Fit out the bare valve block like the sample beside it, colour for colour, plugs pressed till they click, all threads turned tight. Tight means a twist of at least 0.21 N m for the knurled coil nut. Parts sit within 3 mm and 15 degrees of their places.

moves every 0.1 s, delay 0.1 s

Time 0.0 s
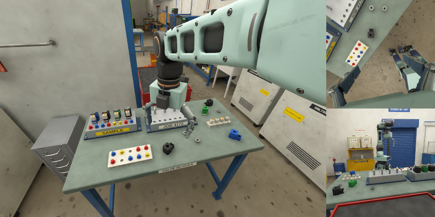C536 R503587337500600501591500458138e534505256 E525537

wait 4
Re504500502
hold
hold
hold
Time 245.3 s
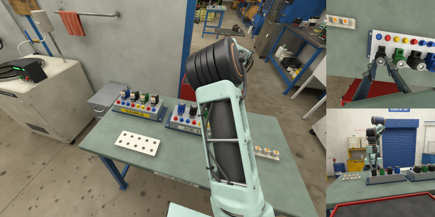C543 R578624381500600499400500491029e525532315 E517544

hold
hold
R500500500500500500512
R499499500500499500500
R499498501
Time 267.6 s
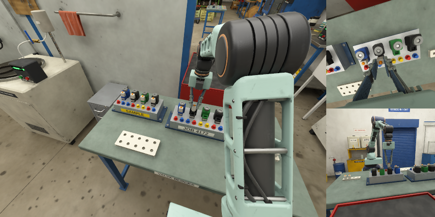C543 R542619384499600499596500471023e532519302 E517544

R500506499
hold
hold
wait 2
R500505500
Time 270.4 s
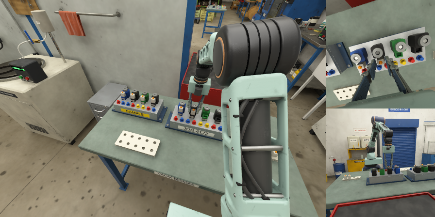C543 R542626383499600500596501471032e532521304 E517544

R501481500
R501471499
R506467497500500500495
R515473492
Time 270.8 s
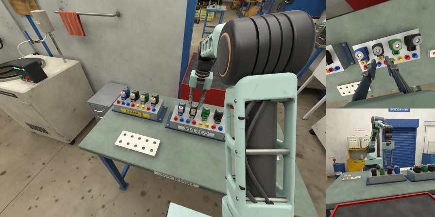C543 R542616383499600500596501471032e532519302 E517544

R525483486
R533495481
R538504478
R543508476
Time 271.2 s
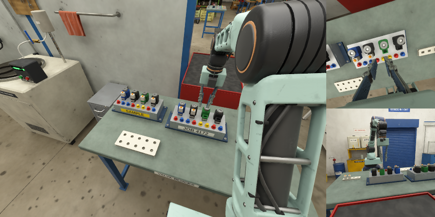C543 R554610376499600500596501471027e536514296 E517544

R547509474
R547509473
R547509473500500499500
R547509473
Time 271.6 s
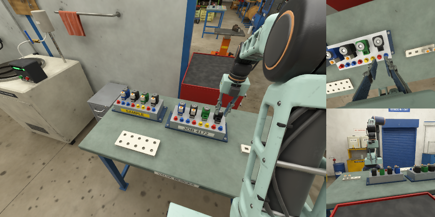C543 R574614365499600500596501471027e542512291 E517544

R547509473
R547509473
R547510473
R548510473
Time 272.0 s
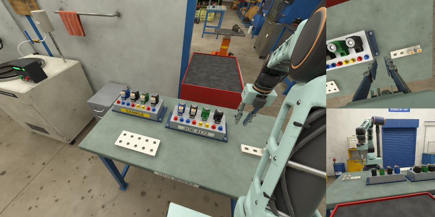C543 R595618353500600500596500471027e549511288 E517544

R547509473
R546509473e515505503
R545512474
R539519478
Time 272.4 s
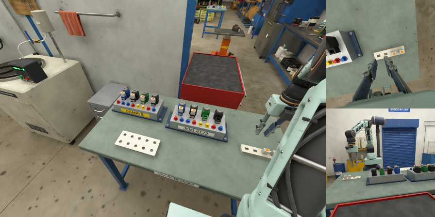C543 R615623341500600500596500471027e556512288 E517544

R531526482
R519529490
R509528495500500499500
R503520498
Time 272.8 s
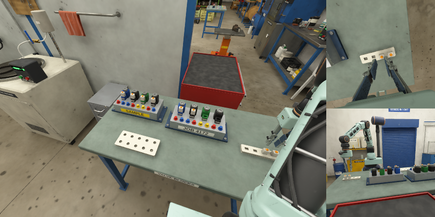C543 R626634334500600500596500471027e565517292 E517544

R501511499
R500504500
hold
hold
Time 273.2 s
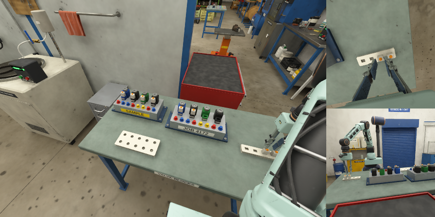C543 R627638334500600500596500471027e567518294 E517544

hold
hold
R499505500500501500500
R499511499
R499515499500501500500
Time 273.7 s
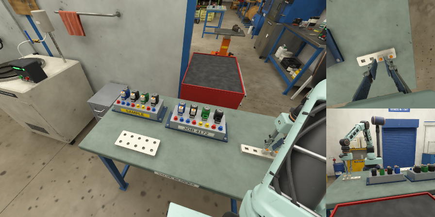C543 R626640334500600500595500470027e567519294 E517544

R500516499
R500513500
R500510500
R500505500
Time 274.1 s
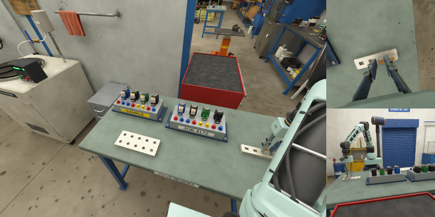C543 R626646333500600500595500470027e569521296 E517544

hold
hold
R500500500500500500486
hold
hold
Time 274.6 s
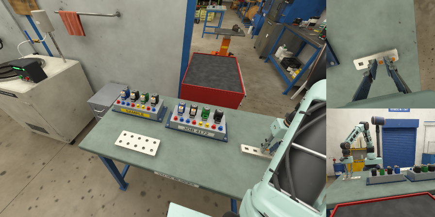C543 R626647333500600500595500470025e569521297 E517544

hold
hold
hold
R500496500
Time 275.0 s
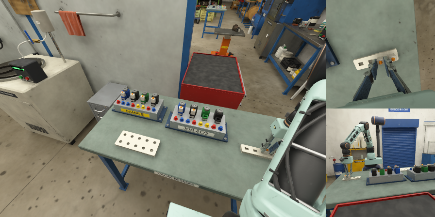C543 R626647333500600500595500470023e569521297 E517544

R500489500
R500477500
R500464500
R497455502
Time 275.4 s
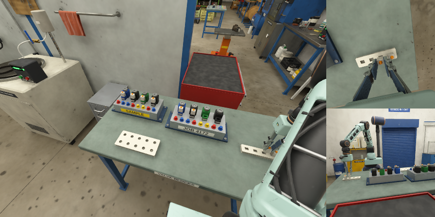C543 R626642333500600500595500470023e567519295 E517544

R491455505
R483463511
R473474518
R464481524
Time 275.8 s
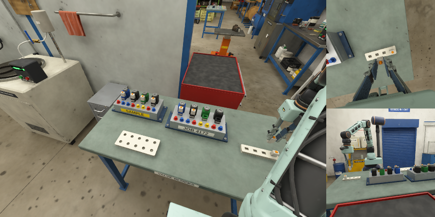C543 R622623336501600500595500470023e561513288 E517544

R457485528
R454486529
R455487530
R455487530
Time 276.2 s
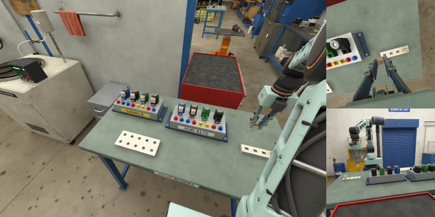C543 R603615349501600500595499470023e553511287 E517544

R455487530
R454487529500499501500
R454487529e484502508
R456488528
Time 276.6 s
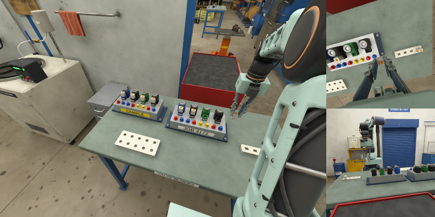C543 R585610361501600500595499470023e547511288 E517544

R458488528
R462491525
R467496522
R473506517
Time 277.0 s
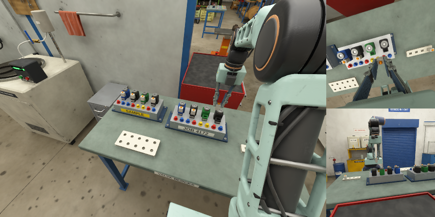C543 R565605374500600500596500470023e541513293 E517544

R483520511
R491530507
R496534503
R499527500
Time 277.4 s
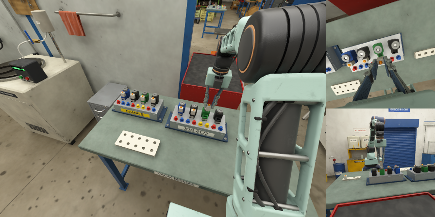C543 R559614378500600499596500470023e538516298 E517544

R500518499
R501510499
hold
hold
